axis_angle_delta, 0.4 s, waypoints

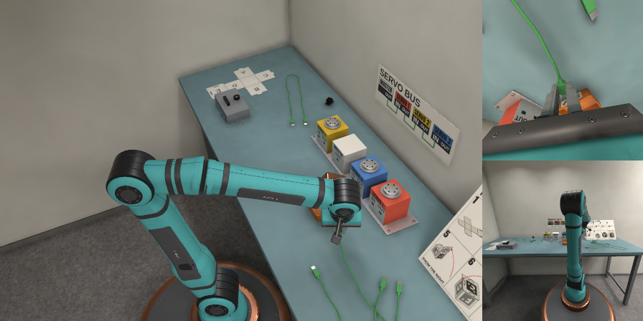R 448 -143 889, 12 22 -97, -85 52 1, 14. Base. Camera -64 -803 2000, 24 68 -69, 89 -43 -12

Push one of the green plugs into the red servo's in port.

position: 5.3 4.1 0.0; rotation: 0.00 -0.01 -1.00 34.4; gripper: 0.0
